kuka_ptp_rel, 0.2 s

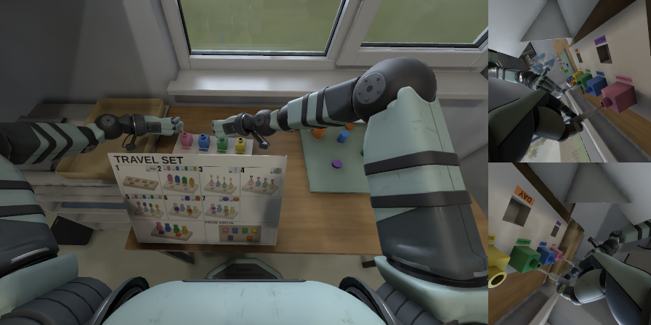R joints 117 0 23 89 -30 7 -125, 585 82 906, 78 30 -54, -40 92 -6, 1, tips 13 30 104, 13 50 105, 6 37 57, -8 35 50. L joints 113 42 11 81 -50 -27 -142, 600 225 905, 81 -35 -47, 37 93 -4, 2, tips 13 -29 105, 14 -49 106, 5 -37 57, -8 -35 50. Torso joints 680. Base. Head 0 57. Camera 125 2 1399, 54 0 -84, 0 -100 0

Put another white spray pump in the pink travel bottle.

R: PTP_REL {A1 0.00, A2 0.03, A3 -0.03, A4 0.01, A5 -0.05, A6 -0.01, A7 -0.01}
R: GRIP(0.3)
L: PTP_REL {A1 0.11, A2 -0.06, A3 -0.09, A4 0.25, A5 0.06, A6 0.17, A7 -0.12}
L: GRIP(0.0)
